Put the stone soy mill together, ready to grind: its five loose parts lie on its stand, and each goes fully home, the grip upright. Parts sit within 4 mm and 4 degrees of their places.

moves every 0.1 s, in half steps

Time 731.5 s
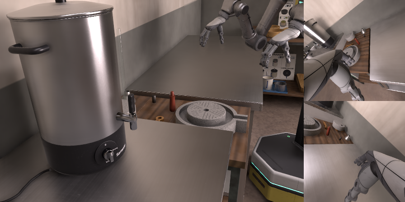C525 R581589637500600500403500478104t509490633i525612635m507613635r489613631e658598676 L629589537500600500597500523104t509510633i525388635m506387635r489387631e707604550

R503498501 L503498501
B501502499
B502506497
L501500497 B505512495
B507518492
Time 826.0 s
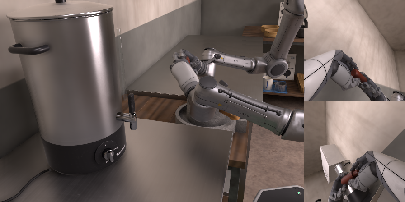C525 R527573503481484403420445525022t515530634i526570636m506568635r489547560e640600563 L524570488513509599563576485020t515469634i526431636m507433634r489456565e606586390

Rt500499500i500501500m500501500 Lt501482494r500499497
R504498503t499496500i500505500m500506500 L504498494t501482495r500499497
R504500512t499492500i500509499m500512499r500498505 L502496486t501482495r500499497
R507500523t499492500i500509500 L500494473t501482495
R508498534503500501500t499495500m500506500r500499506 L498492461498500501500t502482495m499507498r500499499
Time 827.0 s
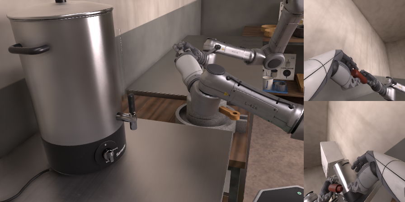C525 R528568513480497402420442519042t514521634i526580636m506580635r489544571e642595576 L530566477519528594552578466020t515468634i526431636m506433635r489454560e604578374

R513470513520504499500 L545478491473516518500t502474490i498514495m500511495
R516478519520504499500e498452577 L544484489473516518500t502474490
R517486521521502501500e500450572 L547486490473516518500t502474491
R518494522520502499500e503452561 L547488490473516518500t502474491
R517500525520502499500e507454555 L547490490473516518500t502474491
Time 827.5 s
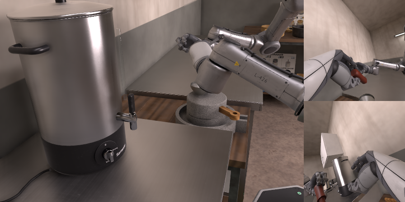C525 R532565519477516404420440509042t514521634i526580636m506580635r489544571e643582596 L542563474525554580532573440020t516468634i526432635m507433634r489454560e599564361

R518504522519502502500e507454550 L547494490473516518500t502474491e480440463
R518508522521502501500e507452546 L545496491473514518500t502474491
R515510522520502499500e506452544 L545500491472514516500t502474491
R516512519520502499500 L547504490472516516500t502474491
R516514519520502499500 L545508491473516518500t502474491
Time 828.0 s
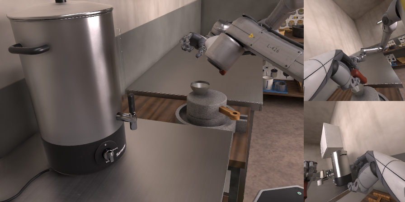C525 R536569525475534409420440500042t514521634i526580636m506580635r489544571e646568609 L554565471524577559511558420019t516468634i526432635m507433634r489454560e595549352

R516512519520502499500 L544512494473516518500t502474491
R516514519520502499500 L542518495475516517500t502474491
R516516519521502501500 L538524495473516518500t502474491
R515516517521502501500 L533528495472514516500t502475491
R515516517520504499500 L530530497472514516500t502475491
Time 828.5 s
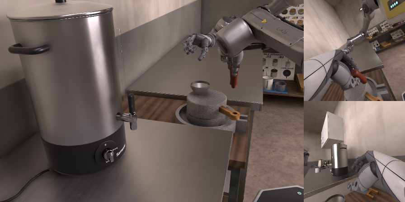C525 R539574530473549417420441491042t514521634i526580636m506580635r489544571e646552619 L563572469518591537493539408019t516468634i526432635m507433634r489454560e591539350

R514516515520504499500 L526534498473516518500t502475491
R514516515522502500500 L521538498473516518500t502474491
R513516513520502499500 L517538498475514517500t502474491
R513516513520502499500 L512538501475514517500t502474491
R512514512518502500500 L510532502478512515500t502474491
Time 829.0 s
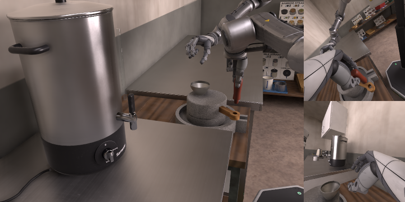C525 R543580536471565429419444482042t514521634i526580636m506580635r489544571e638528627 L567584468504599509474510404019t516468634i526432635m507433634r489454560e584535356

R509510509511500499500 L506522499486508512500t502474491
R504504504506500499500 L505512497492504506500t502475491
L504502498496502502500t502475491
R504496498 Lt502475491
R504498498 Lt502474491
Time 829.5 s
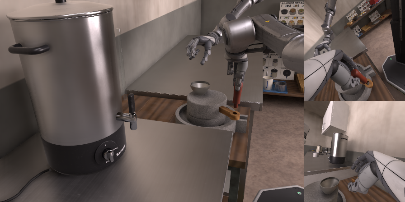C525 R543582537471568432419445480042t514521634i526580636m506580635r489544571e635521628 L568586468501600503471503404019t516468634i526432635m507433634r489454560e581535359

Lt502474491
L502500499t502474491
L502504499t502475491
L503508496502500499500t502475491
L503510496t502475491
L503510496502500499500t502475491
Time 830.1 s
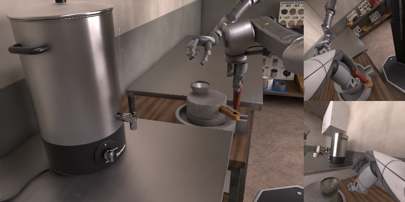C525 R543582537471568432419445480042t514521634i526580636m506580635r489544571e635521628 L568588468501600504471504404019t516468634i526432635m507433634r489454560e582536359

L501510497504500498500t502474491i497515495
L501510497t502474491
L501508497502500499500t502475491
L502508499t502475491
L502510499t502475491
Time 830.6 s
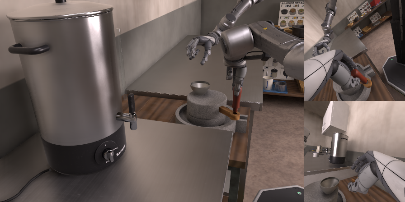C525 R543582537471568432419445480042t514521634i526580636m506580635r489544571e635521628 L567591468503600506471506405020t516468634i526432635m507433634r489454560e583538358

L504510498t502474491
L504510498t502474491
L504510498t502474491
L502508499t502475491
L502508499t502475491
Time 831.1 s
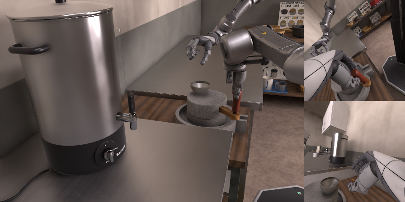C525 R543582537471568432419445480042t514521634i526580636m506580635r489544571e635521628 L567594468503600506471506405019t516468634i526432635m507433634r489454560e584540359

L502510499t502475491e499500503
L502510499t502474491
L502508499t502474491
L502508499t502474491
L502508499t502475491
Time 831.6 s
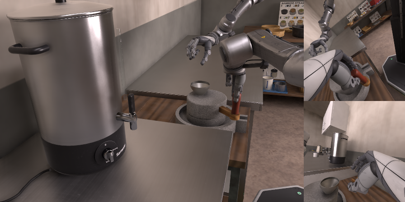C525 R543582537471568432419445480042t514521634i526580636m506580635r489544571e636521628 L567597468503600506471506405019t516468634i526432635m507433634r489454560e584541359

L504506498t502475491
Lt502475491m500510496
Lt502475491
Lt501475491
Lt501475491
Lt501487497i499508498m500505498
L501500497t500499500i500501500m500501500
Lt500501500i500499500m500499500
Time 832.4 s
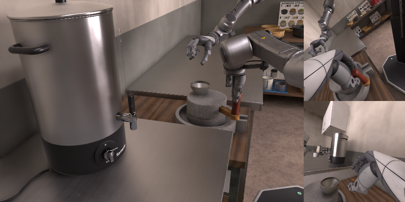C525 R543582537471568432419445480042t514521634i526580636m506580635r489544571e635521628 L567598468502600506471506405021t515469634i526431636m507433634r489454560e584541359

hold
L504500498t500500499i499499500m500499500
Lt500501500i500499500m500499500
L504496498t499504500i500495500m500494500
L504488498t499509500i500490499m500489500r500502505
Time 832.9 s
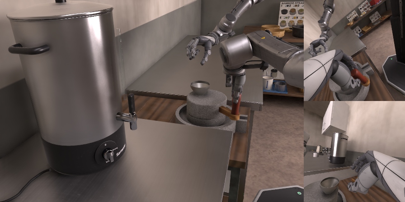C525 R543582537471568432419445480042t514521634i526580636m506580635r489544571e635521628 L567597468503600506471506405029t515473634i526427636m507428635r489454560e584541359

L504474498t498510500i500489499m500487500r500501506
L502460499t499509500i500491500m500489501r500501507
L501448497r500501506
L502440495
L503436492i500499500r500501503
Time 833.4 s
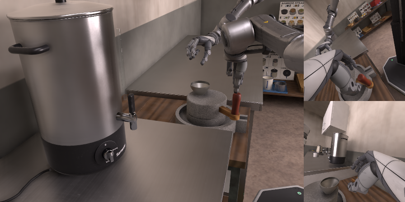C525 R543582537471567432419445480042t514521634i526580636m506580635r489544571e636521628 L567585467502600506471506405051t513483634i526416635m507415635r489456570e582535358

L505434491
L505442491
L503460492
L504478494
L503490496
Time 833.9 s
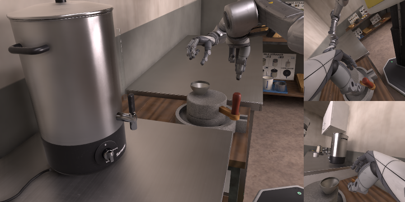C525 R543582537471567432419445480042t514521634i526580636m506580635r489544571e636521628 L568573466502600506471506405052t513483634i526415635m507415636r489457571e581527356

hold
hold
hold
hold
hold
